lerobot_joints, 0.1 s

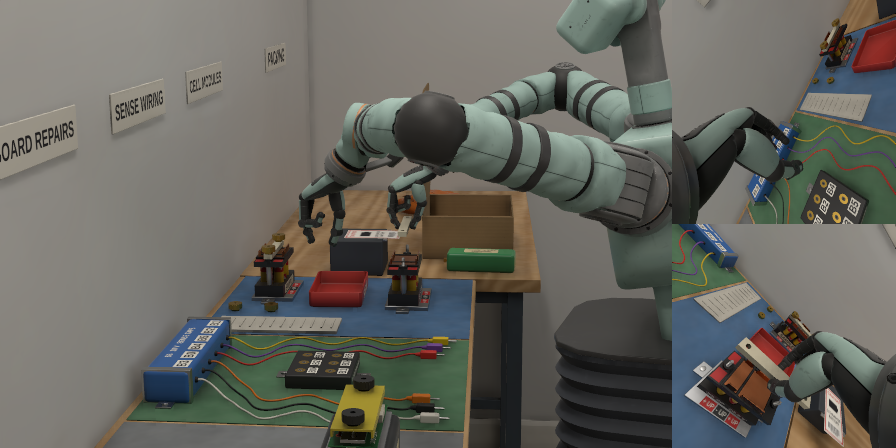R joints 102 74 -88 120 82 -67 85, 533 -168 150, 1 1 -100, 97 23 2, 7, tips 13 26 104, 13 53 105, 6 37 53. L joints 110 78 -89 116 94 -70 79, 543 198 201, 0 0 -100, -99 17 0, 16, tips 12 -19 104, 13 -59 105, 5 -36 62. Torso joints 187. Base. Camera -153 1767 588, 38 -90 -21, -92 -39 -2
{"right_j1.pos": 102.2, "right_j2.pos": 74.0, "right_j3.pos": -87.8, "right_j4.pos": 119.7, "right_j5.pos": 82.1, "right_j6.pos": -66.9, "right_j7.pos": 84.8, "right_grip.pos": 8, "right_thumb_x.pos": 13.1, "right_thumb_y.pos": 26.0, "right_thumb_z.pos": 103.6, "right_index_x.pos": 13.4, "right_index_y.pos": 53.3, "right_index_z.pos": 104.8, "right_middle_x.pos": 5.6, "right_middle_y.pos": 37.5, "right_middle_z.pos": 52.8, "left_j1.pos": 110.0, "left_j2.pos": 78.3, "left_j3.pos": -89.4, "left_j4.pos": 116.2, "left_j5.pos": 93.8, "left_j6.pos": -69.8, "left_j7.pos": 79.4, "left_grip.pos": 20, "left_thumb_x.pos": 12.3, "left_thumb_y.pos": -19.2, "left_thumb_z.pos": 104.0, "left_index_x.pos": 13.0, "left_index_y.pos": -59.4, "left_index_z.pos": 104.9, "left_middle_x.pos": 5.4, "left_middle_y.pos": -36.3, "left_middle_z.pos": 62.2, "t1.pos": 187.4, "forward.pos": 0.0, "left.pos": 0.0, "turn_left.pos": 0.0}

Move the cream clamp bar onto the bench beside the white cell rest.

{"right_j1.pos": 102.2, "right_j2.pos": 74.0, "right_j3.pos": -87.8, "right_j4.pos": 119.7, "right_j5.pos": 82.1, "right_j6.pos": -66.8, "right_j7.pos": 84.8, "right_grip.pos": 8, "right_thumb_x.pos": 13.2, "right_thumb_y.pos": 27.0, "right_thumb_z.pos": 103.6, "right_index_x.pos": 13.5, "right_index_y.pos": 52.2, "right_index_z.pos": 104.4, "right_middle_x.pos": 5.5, "right_middle_y.pos": 37.0, "right_middle_z.pos": 53.5, "left_j1.pos": 110.0, "left_j2.pos": 78.3, "left_j3.pos": -89.4, "left_j4.pos": 116.2, "left_j5.pos": 93.8, "left_j6.pos": -69.8, "left_j7.pos": 79.4, "left_grip.pos": 20, "left_thumb_x.pos": 12.5, "left_thumb_y.pos": -19.8, "left_thumb_z.pos": 104.1, "left_index_x.pos": 13.0, "left_index_y.pos": -58.5, "left_index_z.pos": 104.9, "left_middle_x.pos": 5.4, "left_middle_y.pos": -36.4, "left_middle_z.pos": 62.4, "t1.pos": 187.4, "forward.pos": 0.0, "left.pos": 0.0, "turn_left.pos": 0.3}
